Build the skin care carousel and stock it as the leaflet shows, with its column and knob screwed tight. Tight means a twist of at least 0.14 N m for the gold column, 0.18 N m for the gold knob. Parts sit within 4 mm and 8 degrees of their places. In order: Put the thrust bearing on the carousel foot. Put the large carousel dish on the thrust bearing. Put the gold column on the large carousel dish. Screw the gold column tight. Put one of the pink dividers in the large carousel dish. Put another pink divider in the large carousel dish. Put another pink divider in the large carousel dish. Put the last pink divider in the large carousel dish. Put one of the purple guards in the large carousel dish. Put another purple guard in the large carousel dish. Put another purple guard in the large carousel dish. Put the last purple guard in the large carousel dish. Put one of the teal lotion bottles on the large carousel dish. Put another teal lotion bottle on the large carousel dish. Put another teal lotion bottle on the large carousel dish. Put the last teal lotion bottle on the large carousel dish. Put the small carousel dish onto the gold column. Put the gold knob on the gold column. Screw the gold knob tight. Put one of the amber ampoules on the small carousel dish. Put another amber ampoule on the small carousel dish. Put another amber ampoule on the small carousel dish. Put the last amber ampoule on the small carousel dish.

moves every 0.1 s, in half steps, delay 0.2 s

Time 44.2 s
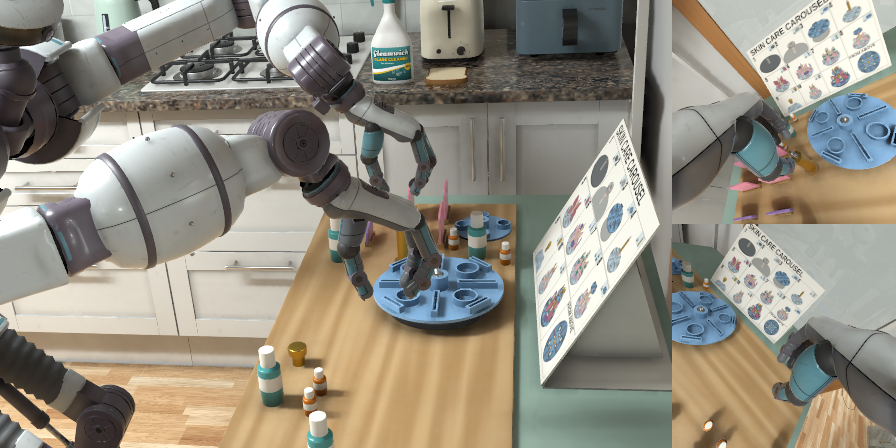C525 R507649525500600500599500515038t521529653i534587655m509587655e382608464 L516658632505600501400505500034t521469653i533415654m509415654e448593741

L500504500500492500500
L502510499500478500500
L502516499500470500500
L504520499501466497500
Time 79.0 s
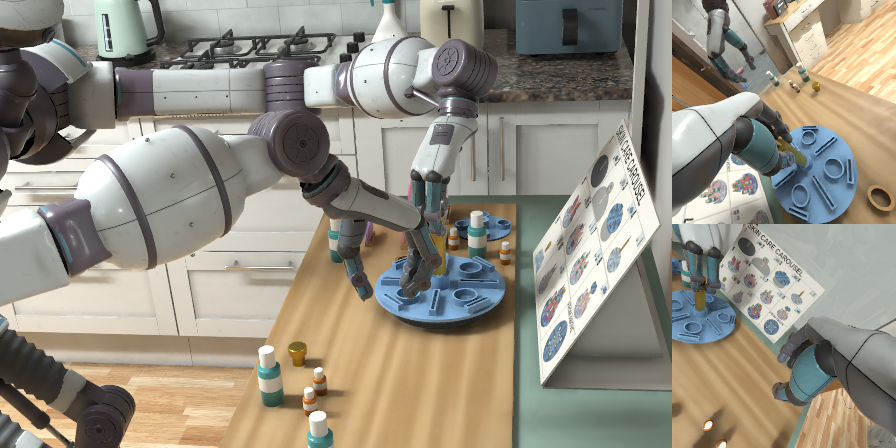C525 R507649525500600500599500515038t521529653i534587655m509587655e382608464 L529661598501600501543499590015t523460653i534425654m508424654e468633697

Lt497485495i499506498m500508496
hold
L500500500t497484495i499507498
Lm499509497
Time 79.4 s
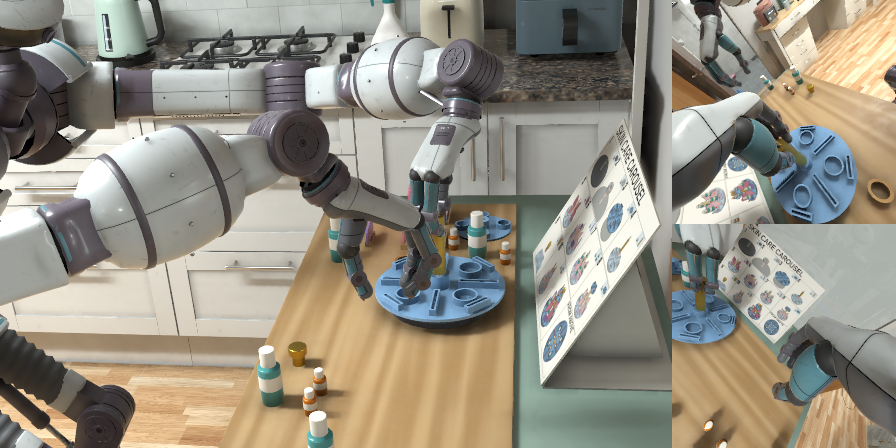C525 R506649525500600500599500515038t521529653i534587655m509587655e382608464 L529661598501600501547498588016t523460653i534425654m509423654e469632694

hold
hold
hold
L500500500
hold
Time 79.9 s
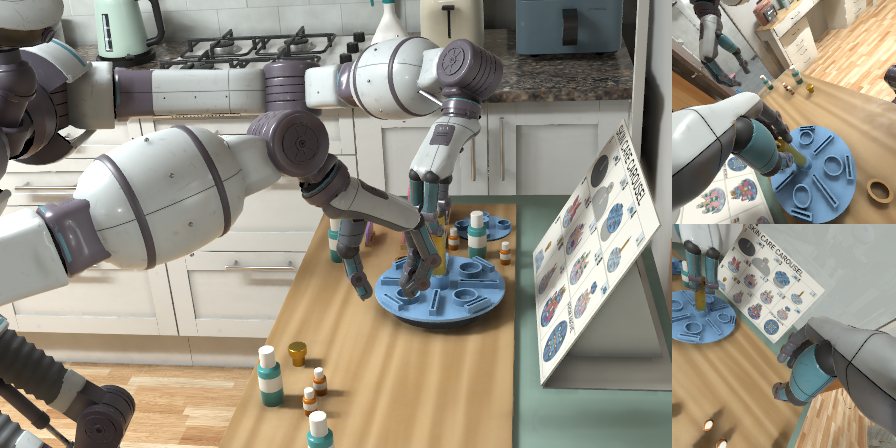C525 R506649525500600500599500515038t521529653i534587655m509587655e382608464 L529661598501600501547498588016t521460653i534425654m508423654e468632695

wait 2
L501498497500498500500t499490497i499504499m500506498
L503496495500496500500t500498500i500501500m500501500
L503494495500494500500t500501500i500499500m500499500
L503496497500488500500
L501498497500458500500i500499500m500499500
